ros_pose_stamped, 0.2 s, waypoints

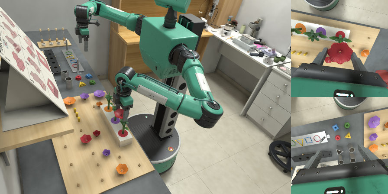R 496 -264 267, 0 0 -100, 2 100 0, 110. L 506 341 210, 0 0 -100, 1 100 0, 72. Base. Camera 881 1002 922, -47 -63 -62, -86 50 15
right_pose: {position: {x: 0.4962, y: -0.2642, z: 0.2667}, orientation: {x: 0.009, y: 1.000, z: 0.001, w: 0.000}}
right_gripper: {position: 0.1100}
left_pose: {position: {x: 0.5061, y: 0.3407, z: 0.2104}, orientation: {x: -0.007, y: -1.000, z: -0.001, w: 0.001}}
left_gripper: {position: 0.0718}
base: {forward: 0.0000, left: 0.0000, turn_left: 0.000}

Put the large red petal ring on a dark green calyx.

right_pose: {position: {x: 0.4957, y: -0.2641, z: 0.2673}, orientation: {x: 0.009, y: 1.000, z: 0.001, w: 0.001}}
left_pose: {position: {x: 0.4907, y: 0.3411, z: 0.2076}, orientation: {x: -0.003, y: -1.000, z: -0.001, w: 0.002}}
left_gripper: {position: 0.0711}
base: {forward: -0.0002, left: 0.0000, turn_left: 0.000}
